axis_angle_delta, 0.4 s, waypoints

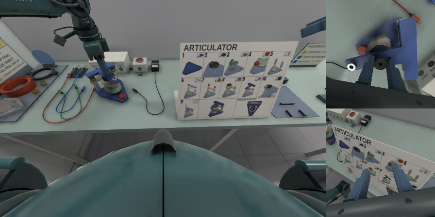R 413 -351 317, 54 46 -71, 64 -77 0, 44. L 515 245 139, 0 0 -100, 92 39 0, 25. Base. Head 0 52. Camera 104 0 402, 62 0 -79, 0 -100 0

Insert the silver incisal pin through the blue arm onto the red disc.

right position: 0.0 0.0 0.0
left position: 0.0 0.0 0.0; rotation: 0.00 0.00 -1.00 11.4; gripper: 2.3
base: 0.0 0.0 0.0
